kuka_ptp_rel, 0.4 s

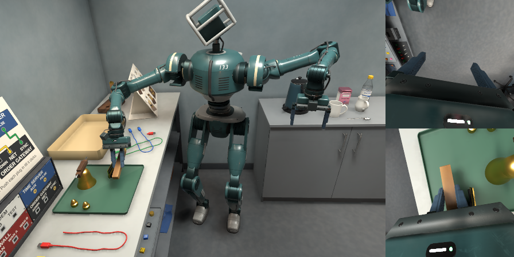R joints 66 54 -70 88 -109 64 16, 584 -298 86, 41 16 -90, 29 -96 -4, 25. L joints 34 113 -30 119 110 -86 16, 295 454 236, 0 0 -100, 0 100 0, 110. Torso joints 381. Base. Camera 1318 325 750, -82 -30 -49, -32 95 -4

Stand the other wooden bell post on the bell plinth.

R: PTP_REL {A1 0.95, A2 13.59, A3 2.05, A4 8.61, A5 10.47, A6 12.64, A7 -4.15}
R: GRIP(0.3)
